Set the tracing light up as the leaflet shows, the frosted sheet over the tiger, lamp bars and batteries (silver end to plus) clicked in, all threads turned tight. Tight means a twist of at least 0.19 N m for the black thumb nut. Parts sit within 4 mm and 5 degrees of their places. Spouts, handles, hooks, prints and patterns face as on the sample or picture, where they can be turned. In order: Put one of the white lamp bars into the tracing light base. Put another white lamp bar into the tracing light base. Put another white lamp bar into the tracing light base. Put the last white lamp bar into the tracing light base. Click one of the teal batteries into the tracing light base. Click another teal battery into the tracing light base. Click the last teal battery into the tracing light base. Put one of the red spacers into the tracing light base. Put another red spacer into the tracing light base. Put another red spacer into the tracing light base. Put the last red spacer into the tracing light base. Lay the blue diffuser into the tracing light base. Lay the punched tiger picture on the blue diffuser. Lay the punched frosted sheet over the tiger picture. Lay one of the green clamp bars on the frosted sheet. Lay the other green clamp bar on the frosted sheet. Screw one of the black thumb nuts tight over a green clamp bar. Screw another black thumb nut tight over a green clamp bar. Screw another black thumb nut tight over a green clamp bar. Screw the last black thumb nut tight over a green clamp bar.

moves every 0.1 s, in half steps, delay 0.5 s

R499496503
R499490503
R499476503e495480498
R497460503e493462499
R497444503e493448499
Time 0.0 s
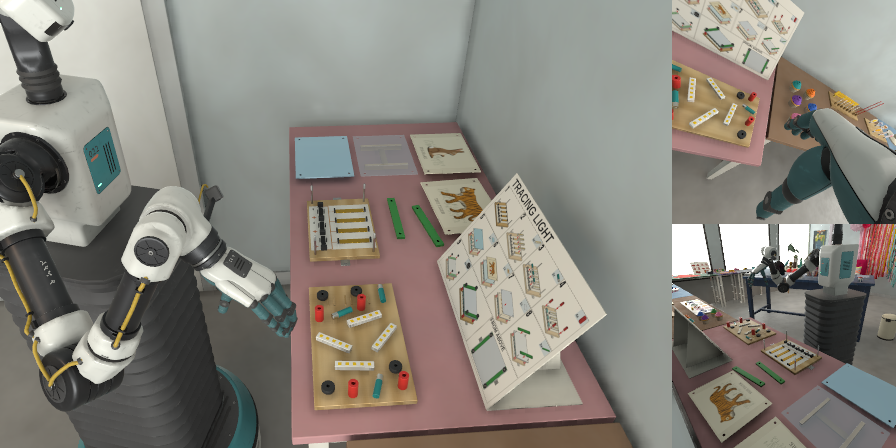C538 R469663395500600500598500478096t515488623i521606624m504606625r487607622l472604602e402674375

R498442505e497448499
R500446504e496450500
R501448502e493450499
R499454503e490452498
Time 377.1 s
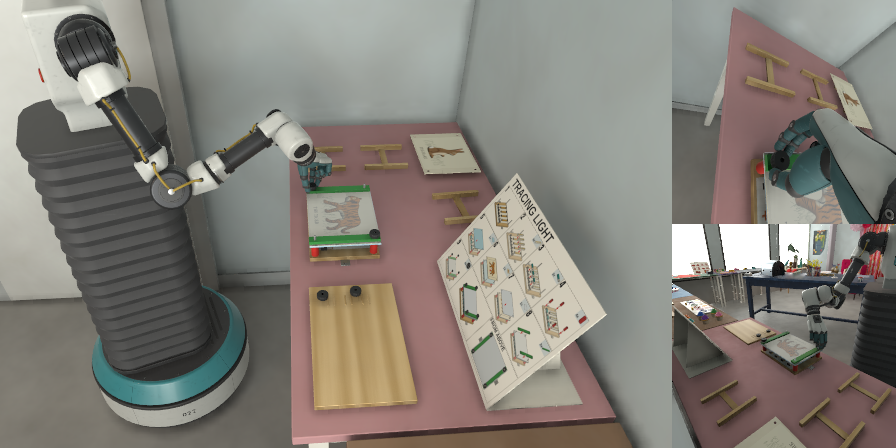C538 R485706553501600501543499590022t515526625i523563626m506564626r490540566l478540559e403677508

R498498501t502526491i497486494m499489495l501501497
R498496501500506500500t502521493i498488495m499490496r500500497
R498496501500520500500t502524492i498487495m499489495r500500497l501500498
R497496499500532500500t501521493i498488496m500490496r500500497l500500498
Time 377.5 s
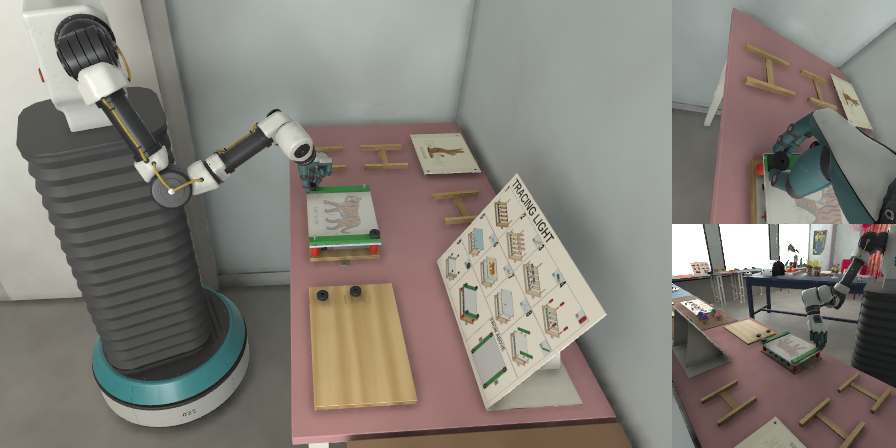C538 R485706554500600501543499590019t515528624i524561626m506563625r490540566l478540559e403677508

R497496499500536500500r500500497l500500498
R497496499500536500500t503520493l500500498
R497496499500536500500t505523492i497487495m500487495r500501497l500501498
R497496499500538500500t507526490i497486494m499485493l500501498
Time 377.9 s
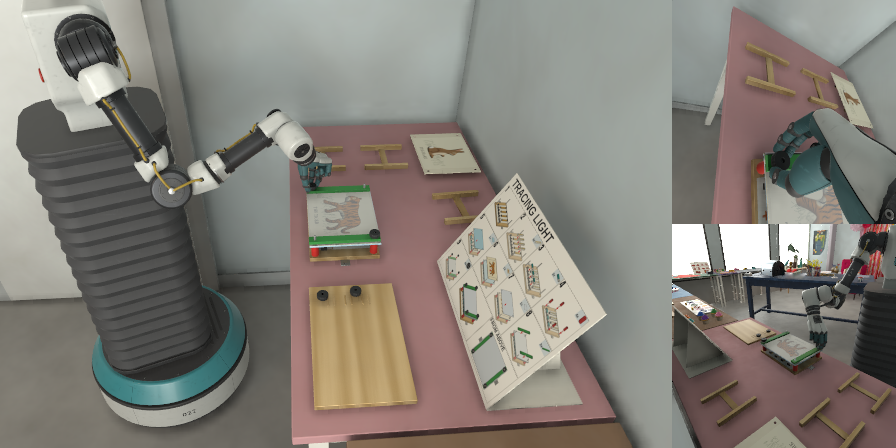C538 R485707553500600500547500588017t515529624i524560625m506562625r490540562l479540556e402677509

R497496499499538498500t508528489i497484494m499484493r500501498l500501498
R497496499497536499500t509528489i497485494m499483492r500501498
R497496499498536501500
R499496498498536501500t511527489i496485494r500501499
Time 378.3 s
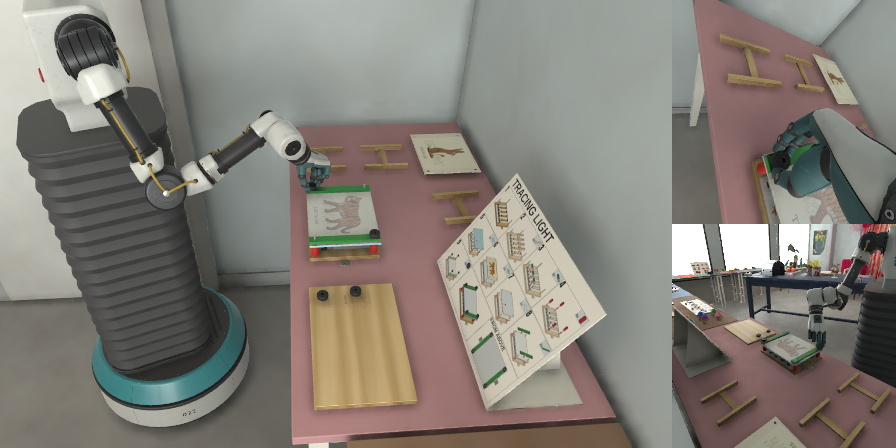C538 R484706553500600501567500575016t512530624i524560626m506564625r490540559l478540553e397680511

R497496499498538501500
R497496497497538499500
R498496496500538500500t514527489r499502499
R498496496500538500500
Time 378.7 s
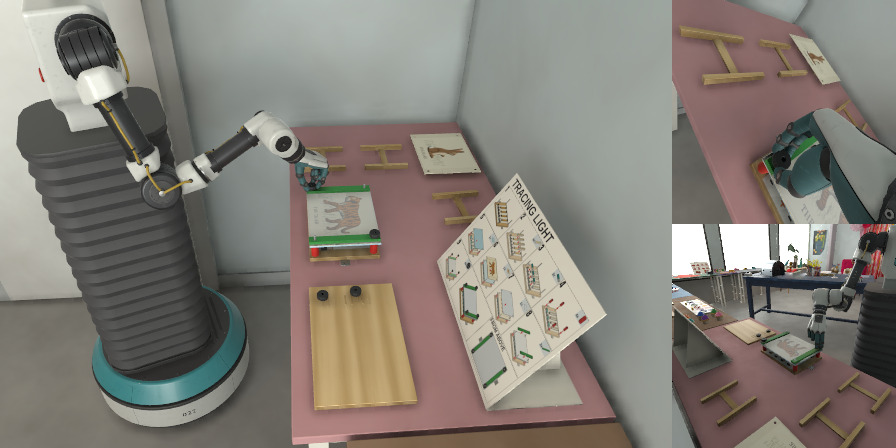C538 R484707553500600501583500556015t510531623i525559625m506563625r490541556l478541551e393682517

R498496496498538501500
R498496496497538499500t517527489m499482491
R498496496498538501500
R496496495498532501500t518528488
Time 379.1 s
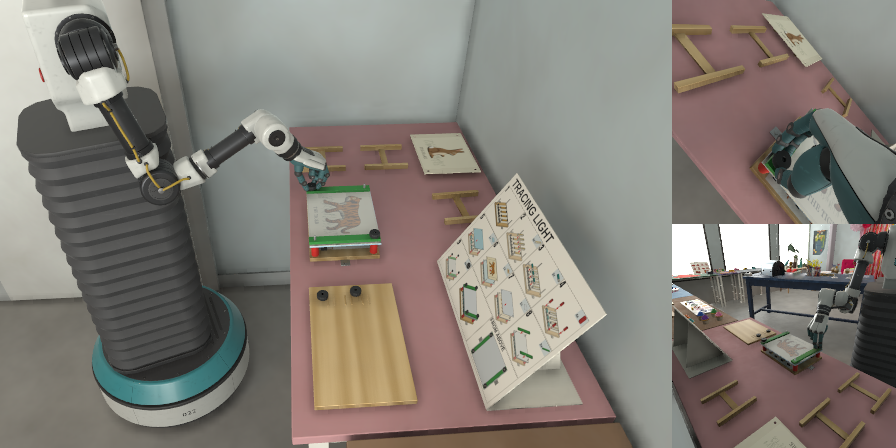C538 R484707554500600501594500535014t508532623i525558625m506564625r490542556l478541551e390684524

hold
hold
Rt519528488i495485493m498480491
hold
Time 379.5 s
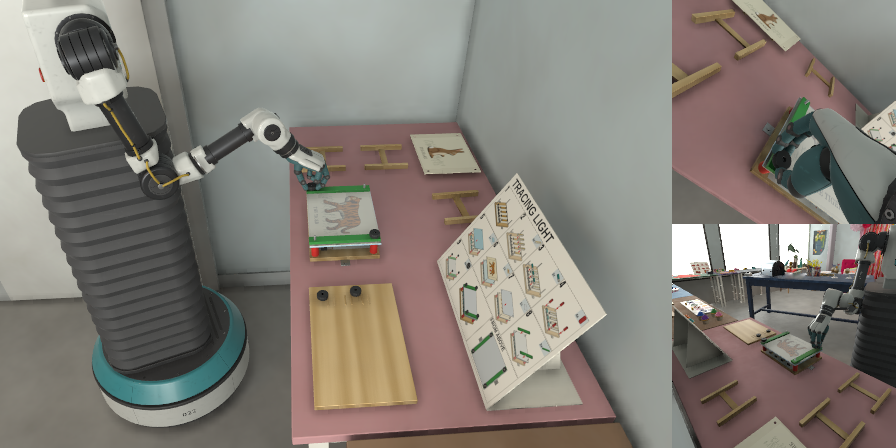C538 R485707554500600501599499512015t508532623i525558625m507564625r489543556l478542551e387684531

Rt515521492i496488495m499485493
R497496497498492501500t503508498i499494498m501495498
R497496497498476501500t496499499i501499499m501502500
R497496499498450501500t496497499i501502499m501504500
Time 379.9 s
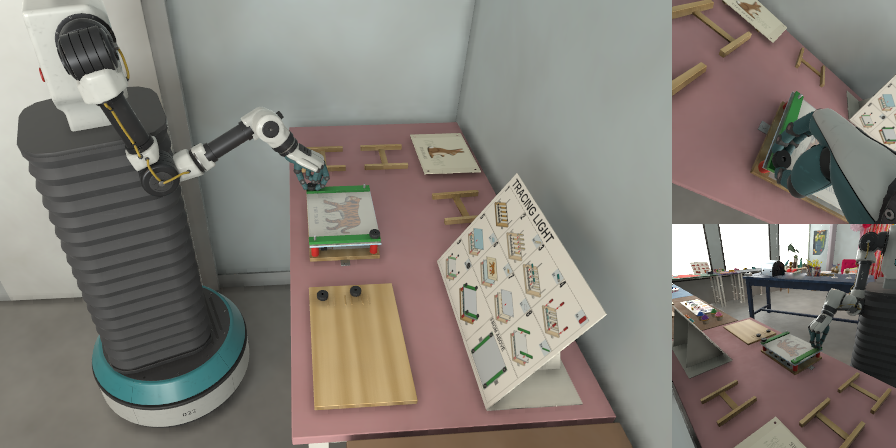C538 R485707554500600501600500505015t509532623i525559625m507565625r489543556l478542551e387684533

R497496499500430500500t497496500i500503500m500505500
R498496501500418500500t500495501i499507500m500506500r500498504l501498502
R498496501500412500500t503497501i499507500m500504500l501498506
R497496503500412500500t504498501i498506500m499500500r500498507l500499504
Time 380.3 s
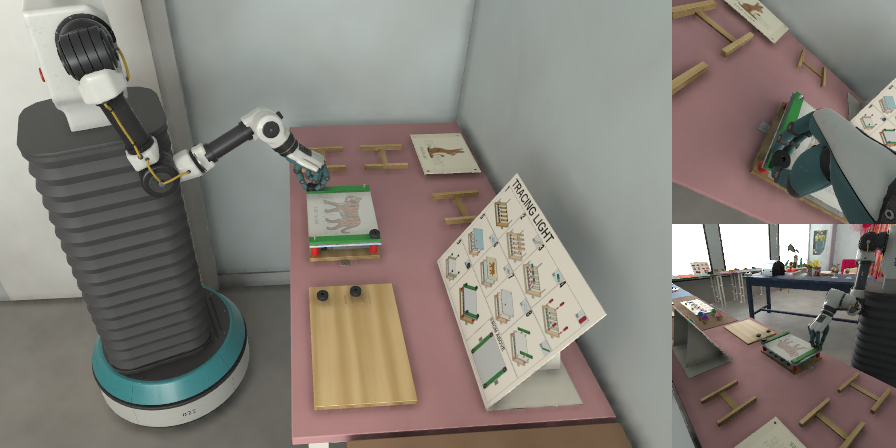C538 R485706553500600501599500511018t512530623i526561626m507565625r489543556l478542551e388684531

R498496505502414499500i498501500m500497500r500500504l500499503
R498496505502430499500t502500500i499499500r500500502l500500502
R499496503502450499500i500498500r500500502
R499496503500474500500r500500502l501500502
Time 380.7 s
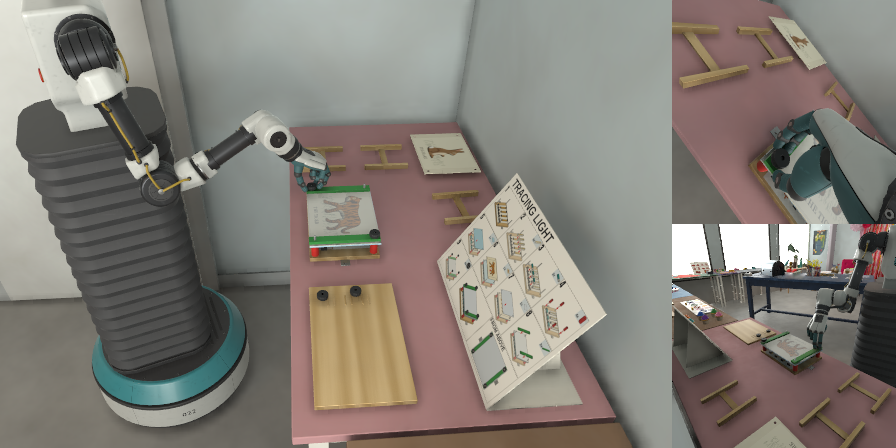C538 R484707553500600500586500552027t510526624i525567625m507571625r490542557l478540552e391683521

Rt501500500r500500502
Rr500500502l501500502
hold
Rr500499501l500500501
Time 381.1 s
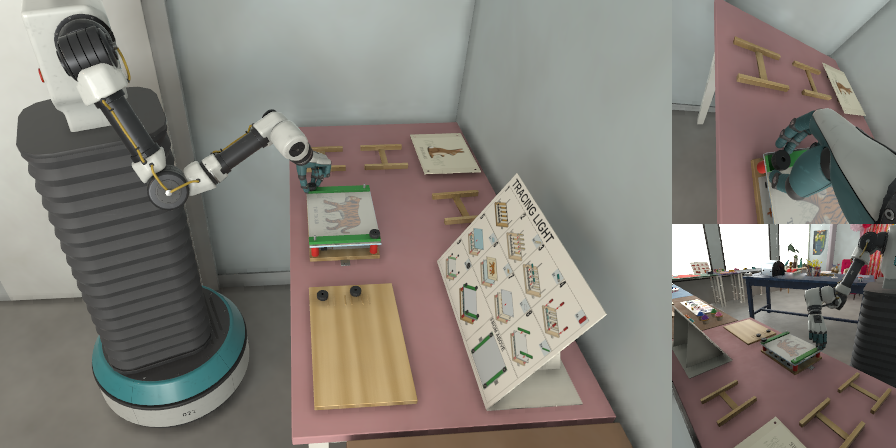C538 R484707553500600500546500589028t514525624i524569625m507568625r490541563l478539557e402677509

Rr500499501
Rt500504500i500495500m500495500
hold
Ri500495500m499495500
Rt500499500i500495500m499495500
Ri500495500m500499500
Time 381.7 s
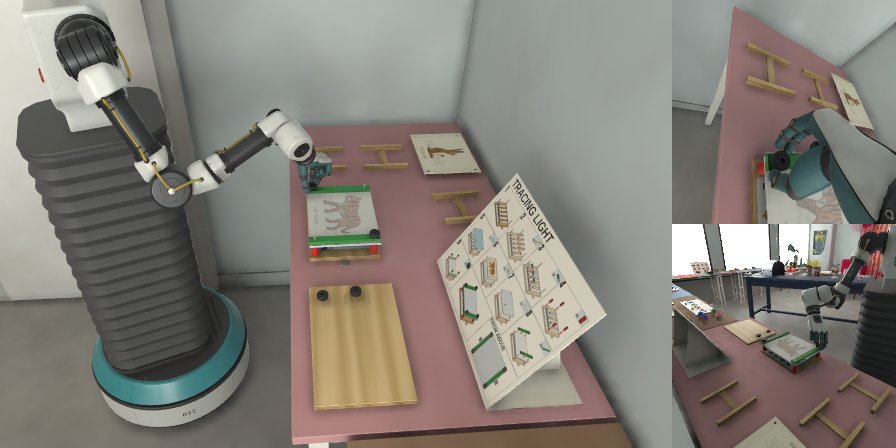C538 R485706553500600500543500590028t515525624i524568625m507568625r490541566l479539559e403677509

Ri500494500m500500499
Rt501507499i499497499m500496498
Rt502518495i498492497m499490496r500500497l501500498
Rt502523493i498490496m499488496
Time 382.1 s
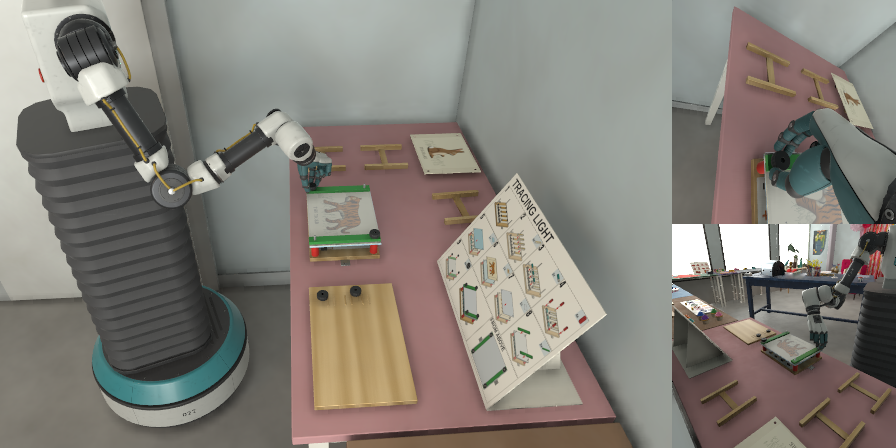C538 R485706553500600500543500590021t515528624i524563625m506564626r490540566l478539559e403677509

R497496499500512500500i498490496r500500497l501500497
R499496498500526500500i498489496r500500497l501500497
R499496498500536500500t502522493m500487495r500500497
R499496498500538500500t503525491i498487495m500485493r500500497l500500498
R499496498500536500500t504527489i497486494m500483492r500500497l500500498
